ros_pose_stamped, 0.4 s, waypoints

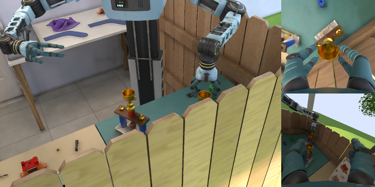R 541 -226 499, 16 98 -7, 93 -12 35, 112, tips 19 -66 131, 19 66 131, -19 66 131, -19 -66 131. L 451 385 285, 1 0 -100, 0 100 0, 55, tips 19 36 131, 19 -36 131, -19 -36 131, -19 36 131. Base. Camera 1397 372 1035, -75 -21 -62, -21 97 -8
right_pose: {position: {x: 0.5411, y: -0.2263, z: 0.4986}, orientation: {x: -0.464, y: -0.566, z: -0.589, w: 0.343}}
right_gripper: {position: 0.1117}
right_thumb: {thumb_x: 0.0186, thumb_y: -0.0659, thumb_z: 0.1312}
right_index: {index_x: 0.0186, index_y: 0.0657, index_z: 0.1312}
right_middle: {middle_x: -0.0186, middle_y: 0.0657, middle_z: 0.1312}
right_ring: {ring_x: -0.0186, ring_y: -0.0657, ring_z: 0.1312}
left_pose: {position: {x: 0.4511, y: 0.3845, z: 0.2852}, orientation: {x: 0.000, y: 1.000, z: -0.002, w: 0.003}}
left_gripper: {position: 0.0554}
left_thumb: {thumb_x: 0.0191, thumb_y: 0.0357, thumb_z: 0.1313}
left_index: {index_x: 0.0186, index_y: -0.0359, index_z: 0.1310}
left_middle: {middle_x: -0.0186, middle_y: -0.0364, middle_z: 0.1309}
left_ring: {ring_x: -0.0186, ring_y: 0.0359, ring_z: 0.1307}
base: {forward: 0.0000, left: 0.0000, turn_left: 0.000}

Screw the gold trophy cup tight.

right_pose: {position: {x: 0.5413, y: -0.2263, z: 0.4987}, orientation: {x: -0.464, y: -0.565, z: -0.589, w: 0.343}}
left_pose: {position: {x: 0.4510, y: 0.3853, z: 0.2847}, orientation: {x: -0.471, y: 0.882, z: 0.000, w: 0.000}}
left_gripper: {position: 0.0559}
left_thumb: {thumb_x: 0.0191, thumb_y: 0.0357, thumb_z: 0.1314}
left_index: {index_x: 0.0186, index_y: -0.0360, index_z: 0.1310}
left_middle: {middle_x: -0.0186, middle_y: -0.0365, middle_z: 0.1308}
left_ring: {ring_x: -0.0186, ring_y: 0.0367, ring_z: 0.1307}
base: {forward: -0.0002, left: 0.0000, turn_left: 0.000}
